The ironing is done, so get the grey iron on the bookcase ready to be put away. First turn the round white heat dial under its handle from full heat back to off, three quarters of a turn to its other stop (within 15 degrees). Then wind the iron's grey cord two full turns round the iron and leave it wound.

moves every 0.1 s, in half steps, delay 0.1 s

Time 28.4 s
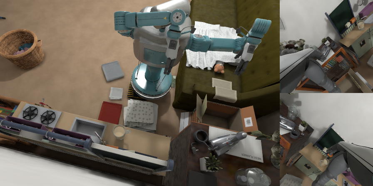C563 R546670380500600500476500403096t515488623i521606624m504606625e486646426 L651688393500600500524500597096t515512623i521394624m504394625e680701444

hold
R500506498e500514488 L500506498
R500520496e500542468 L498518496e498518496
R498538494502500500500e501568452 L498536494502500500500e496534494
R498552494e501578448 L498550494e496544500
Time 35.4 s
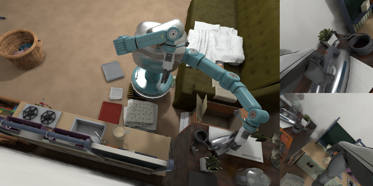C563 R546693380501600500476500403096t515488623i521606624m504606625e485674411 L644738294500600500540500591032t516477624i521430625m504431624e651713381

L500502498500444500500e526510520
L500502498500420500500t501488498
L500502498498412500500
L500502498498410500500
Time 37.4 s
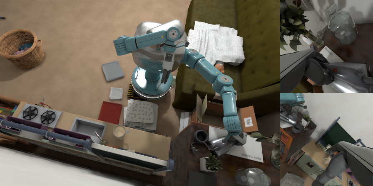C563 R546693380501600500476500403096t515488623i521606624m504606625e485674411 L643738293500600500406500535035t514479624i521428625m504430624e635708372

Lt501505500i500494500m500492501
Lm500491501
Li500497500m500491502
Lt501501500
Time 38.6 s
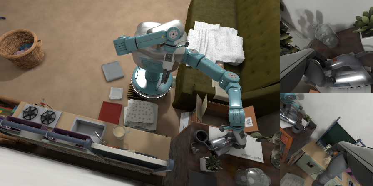C563 R546693380501600500476500403096t515488623i521606624m504606625e485674411 L643739293500600501442500582049t515484624i521422625m504418626e648711379

L500498500500590502500m500504499e528518520
L500500500498588502500
L502502500500588500500
L502498500500588500500
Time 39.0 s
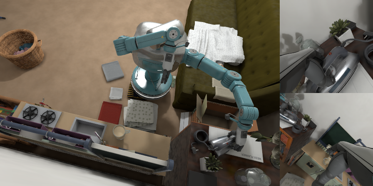C563 R546693380501600500476500403096t515488623i521606624m504606625e485674411 L643739293500600500504500600047t515484624i521422625m504422625e654714384

L498500500498568500500
L498502500498532500500
hold
hold
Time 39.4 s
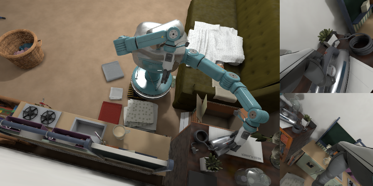C563 R546693380501600500476500403096t515488623i521606624m504606625e485674411 L643738293500600500541500591046t515484624i521422625m504422625e651713381

hold
Lt500494500i500506500m500506500
Lt500489500i500512500m500512500
Lt500492500i500508500m500508500
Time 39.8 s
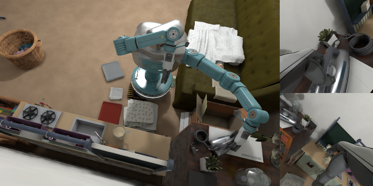C563 R546693380501600500476500403096t515488623i521606624m504606625e485674411 L643738293500600500541500591041t515481624i521425625m504426625e651713381

Lt500498499i500500499m500497499
Lt500493498i500501499m500495499
Lt500490497i500504498m500498499
Lt500491498i500505499
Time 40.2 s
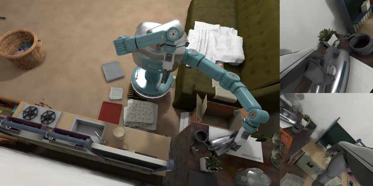C563 R546693380501600500476500403096t515488623i521606624m504606625e485674411 L643738293500600500540500591036t516478624i521428625m504427624e651713381

Lt500489498i500508499m500504500
hold
Lm500503500
L500502500500478500500t500488498m500502500
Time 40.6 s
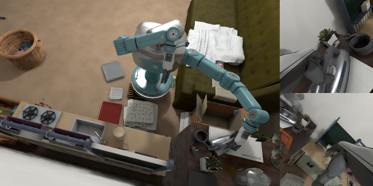C563 R546693380501600500476500403096t515488623i521606624m504606625e485674411 L643738293500600500540500591032t516477624i521429625m504430624e651713381

L500502500500444500500i500508499m500502500
L502502500500420500500e524506522
L502502498500412500500
L500502498500410500500
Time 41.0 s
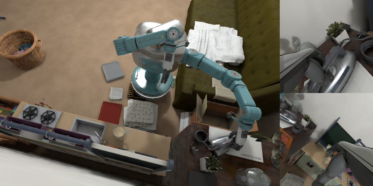C563 R546693380501600500476500403096t515488623i521606624m504606625e485674411 L643738294500600501499499600031t514476624i521430625m504431625e654714384

L500502498500410500500
L500502498498410500500e464492472
L500502498498410500500t503488498m500502499
L500502498500410500500
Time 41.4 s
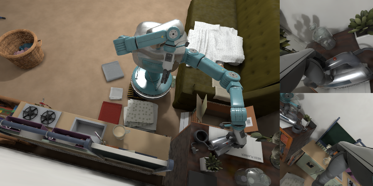C563 R546693380501600500476500403096t515488623i521606624m504606625e485674411 L643738293500600500438500578031t514477624i522430625m504431625e650711381

L500502500502412500500
L500502500500434500500
L500502500500468500500
Lt504488497
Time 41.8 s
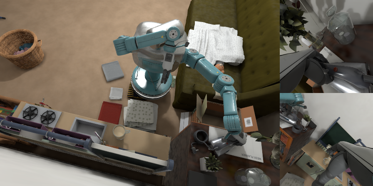C563 R546693380501600500476500403096t515488623i521606624m504606625e485674411 L643738293500600499407500536031t514476624i521430625m504431624e636708373

hold
Lt504489498i499506499
Lt502495499i500503499m500501499
Lt499500500i500501500m500499500
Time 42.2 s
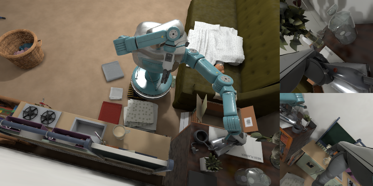C563 R546693380501600500476500403096t515488623i521606624m504606625e485674411 L643738293500600500406500535031t514476624i521430625m504431624e635708372

Lt500501500i500499500
Lt500502500i500498500m500498500
Lt500502500i500498500m500498500
Lt500503500i500497500m500496500
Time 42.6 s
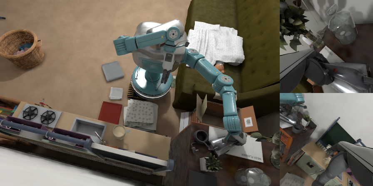C563 R546693380501600500476500403096t515488623i521606624m504606625e485674411 L643738293500600500406500535035t514479624i522428625m504430624e635708372

Lt501505500i500495500m500493501
Lm500492501
Lm500492501
Lm500493502
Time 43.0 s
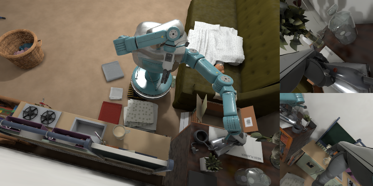C563 R546693380501600500476500403096t515488623i521606624m504606625e485674411 L643738293500600500406500535045t514483624i522423625m504424624e635708372

hold
Lm499495502
L502504498500522500500
L502504498500558500500
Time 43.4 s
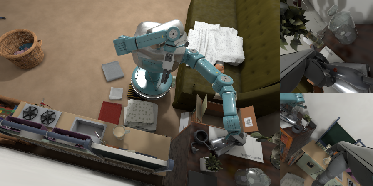C563 R546693380501600500476500403096t515488623i521606624m504606625e485674411 L643738293500600500407500536047t515484624i522423625m504421625e635708372

L504504500500582502500m500497501
L502504500500588502500e571520545
L500502500500590502500m501501500
L500498500500590500500m501504499
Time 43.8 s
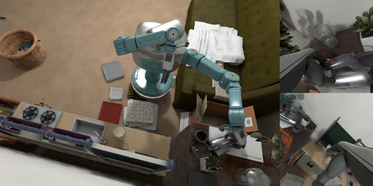C563 R546693380501600500476500403096t515488623i521606624m504606625e485674411 L643739293500600500442500581048t515484624i522423625m504418626e648711380

L502500500500590500500
L500500500500588502500e514514508
L502500500500588502500
L500500500500588500500
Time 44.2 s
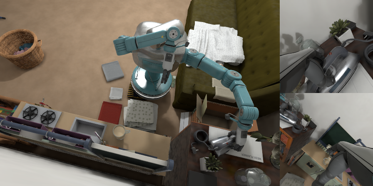C563 R546693380501600500476500403096t515488623i521606624m504606625e485674411 L643738293500600501504499600047t515484624i522423625m504422625e654713385

L498498500498566500500
L500500500498532500500
hold
hold
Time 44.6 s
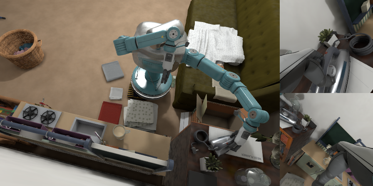C563 R546693380501600500476500403096t515488623i521606624m504606625e485674411 L644738293500600500541501591047t515484624i522423625m504422625e651713381

Li500501500
Lt500494500i500506500m500506500
Lt500489500i500512500m500512500
Lt500489500i500507500
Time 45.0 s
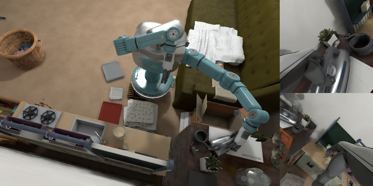C563 R546693380501600500476500403096t515488623i521606624m504606625e485674411 L644738293500600500541500591041t515482624i522426625m504426625e651713381

Lt500499500i500500499m500497500
Lt500495499i499502499m500495500
Lt501490498i499506499m500498499
Li500506499
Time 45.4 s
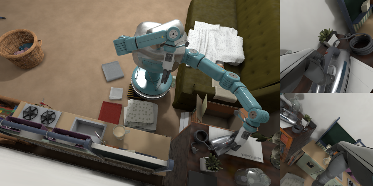C563 R546693380501600500476500403096t515488623i521606624m504606625e485674411 L644738293500600500541500591036t515478624i521429625m504427625e651713381

Lt500488498i500509499m500505499
Li500510498
hold
L500502500500478500500t500488498m500502500
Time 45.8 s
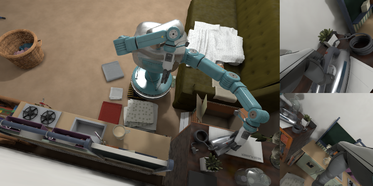C563 R546693380501600500476500403096t515488623i521606624m504606625e485674411 L644738293500600500541500591031t515477624i521430625m504431624e651713381

L500502500500442500500
L500502500500420500500e524504520
L500502500500412500500
L500502498500410500500
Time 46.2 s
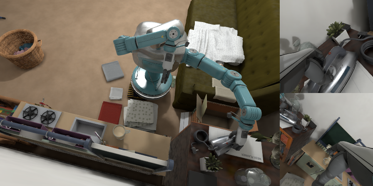C563 R546693380501600500476500403096t515488623i521606624m504606625e485674411 L643738293500600501499499600031t513477624i521430625m504431625e654713384

L500502498500410500500t504488497m500502499e476494482
L500502498500412500500
L500504498500412500500
L500502500500410498500
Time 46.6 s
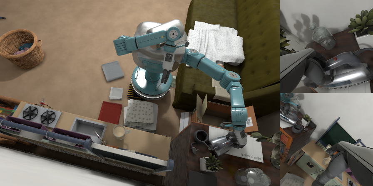C563 R546693380501600500476500403096t515488623i521606624m504606625e485674411 L644738293499600500438499579031t513477624i521431625m504432624e650711381

L500502500500410498500
L500502500500432498500
L500502500500468500500
L500502500
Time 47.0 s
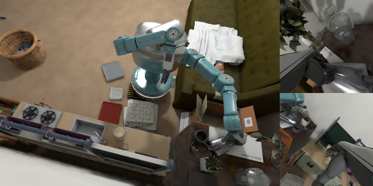C563 R546693380501600500476500403096t515488623i521606624m504606625e485674411 L644738293500600500407500536031t514477624i521431625m504432624e636708373

hold
Lt504488498i500508499
R496510484t500506501i500494501m500494500e496498500 Lt502494499i500504499m500501500
R492522460t500511501i500489501m500488500e486496504 Lt500501500i500500499m500499500
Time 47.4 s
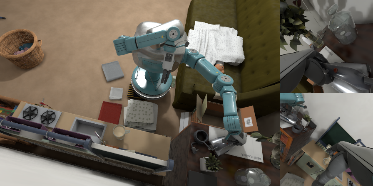C563 R546694380501600500477500403096t515488623i521605624m504606625e485674411 L644738293500600500406500535031t514477624i521431625m505431624e635708372

R487536436t500512501i500488501m500488500e484496504 Li500499500
R485544420t500512500i500488500m500488500e488502498 Lt500501500i500498500m500498500
R483548412t500512500i500489500m500488500e492522480 L500494498500516500500t500501500m500498500
R481550410t500512500i500490500m500488500 L498482498500544500500
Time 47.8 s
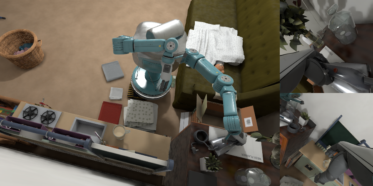C563 R543701365500600500476500403072t515503624i521589626m504591625e482674411 L644738293500600500407500536035t513479624i522428625m505430624e635708372

R483550416494496500500t500512500i500489500m500488500 L494466496500562500500m500499500
R487546428486492500500t500501500i500500499m500499500 L486452494500568500500t501501500i500499500m500498500e534498522
R491536452476484498500t500507499i500495499m500498499 L478442492500568500500m500498501e518488516
R496524482466476496500t500501500i500497500m500497500 L474438490500568500500e504482510
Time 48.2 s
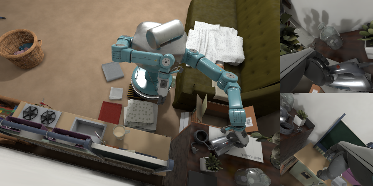C563 R540712348501600494480494402053t515513624i521581625m504581625e480682405 L641730292500600500432500573037t514480624i522428625m505427625e643707377

R498514502460472496500t500504500i500495500m500495500 L464442490498568498500t501500500e496484504
R500514506460470496500t500503500i500496500m500496500 L454460489494568496500
R500516504460470496500t500508499i500495499 L446478489492568494500m499500500
R500514506460470496500t501518497i500489499m500495499 L442488493490568492500
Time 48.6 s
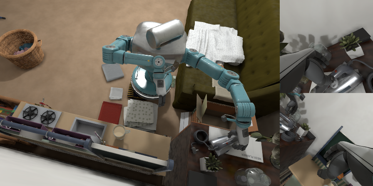C563 R540715346508594467500466406042t515518624i521575625m504576625e467685405 L633720290502600497476503597038t515480624i522427625m505427625e643704378

R498514506460470496500t500502500i500499500m500499500e444528507 L436496493488566490500
R498516504460470496500t500494501i500504501 L436500493488566490500
R500516504460470498500i500506501 L438500495490566490500
R500516502460470498500t500495501 L438498495490566492500
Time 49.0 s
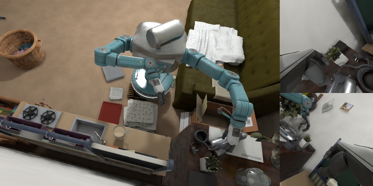C563 R541717347521580443518440422037t515522624i521573625m504574625e455692406 L620719288506599487525511596038t515480624i522427625m504427625e644705378

R502514508460474500500 L438500493488566492500
R506510518456482505500e478544496 L436502493488566490500e468510478
R512504528454492513500 L440514497490566486500e462510474
R516500534454498517500 L442534503492566482500e464516476
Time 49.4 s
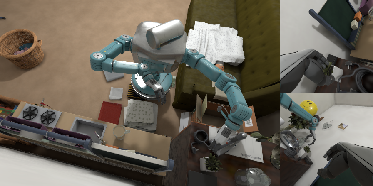C563 R542719349530560426531420448041t515519625i521574625m504574625e447703405 L606719286504597477568514572038t515480624i522427625m504427625e640707375

R520498538454502519500 L446552507494564478500
R520498538454504517500 L448564511496564476500
R518500538454504517500e534510478 L452564511496558476500
R516500538454502519500e534498484 L458556512496550478500
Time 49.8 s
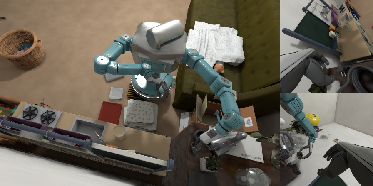C563 R545718357522535409541412477041t515519625i521574625m504574625e451706402 L595730288507595470595502532038t515480624i522427625m504427625e632710370

R514498528466502516500e526498488 L472538508498534484500e478500492
R508498512484502506500e514500492 L488516504500516494500
hold
R500500500500500500500 L500498500500500500500
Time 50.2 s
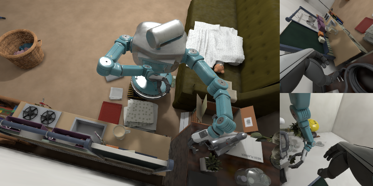C563 R547717361519517403548413494041t515519625i521574625m504574625e457706399 L590737289509594467599494512038t515480624i522427625m504427625e628711368

L500500500
L500516496
L502538494
L502552490
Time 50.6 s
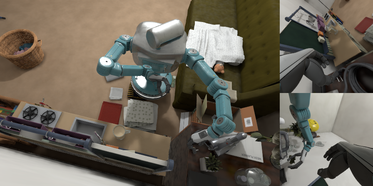C563 R547717361519517403548413494041t515519625i521574625m504574625e457706399 L590739288510594467599494512038t515480624i522427625m504427625e628712368

L502556488e506518500
L502550490e504512500
L504540490e502508502
L502524494
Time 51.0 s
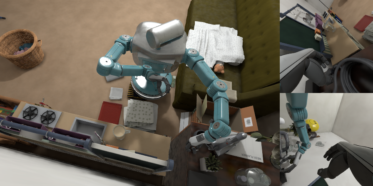C563 R547717361519517403548413494041t515519625i521574625m504574625e457706399 L590750286510594467599494512038t515480624i522427625m504427625e629716368

L500510496
L500502500
hold
hold
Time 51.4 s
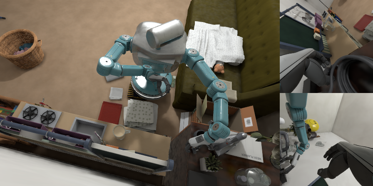C563 R547717361519517403548413494041t515519625i521574625m504574625e457706399 L591752286510594467599494512038t515480624i522427625m504427625e629716368

Lt500496500i499504500m500505500
hold
Lt500496500i500504500m500505500
Lt500497500i500504500m500505500
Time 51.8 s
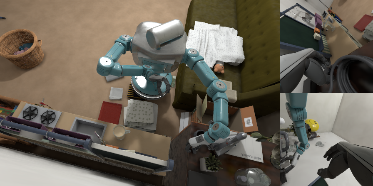C563 R547717361519517403548413494041t515519625i521574625m504574625e457706399 L591752285510594467599494512031t515476624i521431625m504431625e629716368

Lt500497500i500504500m500505500
Lt500497500i500504500m500505500
Lt500497500i500504500m500505500
Lt500497500i500504500m500505500
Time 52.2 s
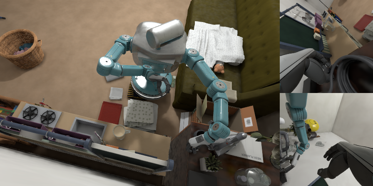C563 R547717361519517403548413494041t515519625i521574625m504574625e457706399 L591752285510594467599494512022t515473624i521435625m504437625e629716368

Lt500501500i500504500m501500500
Li500504500
Lt500498500i500501500m500502499
Lt501486497i500506498m500506498
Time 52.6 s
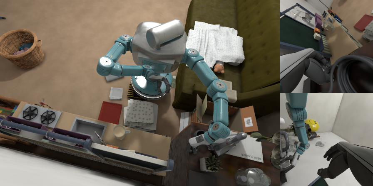C563 R547717361519517403548413494041t515519625i521574625m504574625e457706399 L591752285510594467599494512021t515474624i521439626m505438625e629716368

Lt502476493i499512495m500509497
Lt503472490i499516493m500510496
hold
Lm500510496
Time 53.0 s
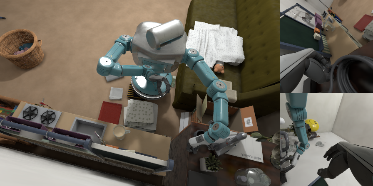C563 R547717361519517403548413494041t515519625i521574625m504574625e457706399 L591752285510594467599494512016t515471624i521440625m504440625e629716368

Lm501510496
hold
hold
L498482506
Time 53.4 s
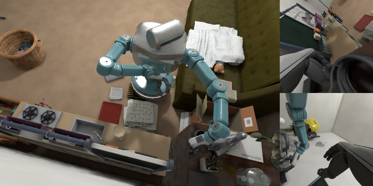C563 R547717361519517403548413494041t515519625i521574625m504574625e457706399 L591752285510594467599494512016t515471624i521440625m504440625e629716368

L496456514
L490432528
L482422542498502500500
L471428556
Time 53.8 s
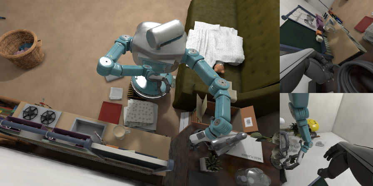C563 R547717361519517403548413494041t515519625i521574625m504574625e457706399 L589742290510594467599494512016t515471624i521440625m504440625e631713369

L461442568498504498500
R510502494 L453454575496506498500
R530506486 L449460579496506498500
R544508483 L449464581496506498500
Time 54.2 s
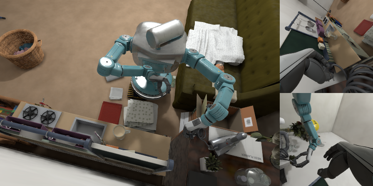C563 R549718360519517403548413494041t515519625i521574625m504574625e458707399 L580730304510593464599493509016t515471624i521440625m504440625e638707374

R546508481e546506483 L449466581496506498500
R546508481e546504485 L449466579496506500500
R546508481e544506487 L451466577496506500500
R544508481e542508488 L455472567498506498500e496484504
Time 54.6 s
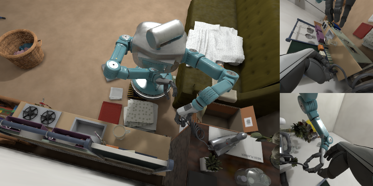C563 R559720356519517403548413494041t515519625i521574625m504574625e467709395 L569723321509591460600492505016t515471624i521440625m504440625e642703378

R544506481e542508490 L463476556498504498500e492486500
R534506486 L478486536
R516502494 L490492516
hold
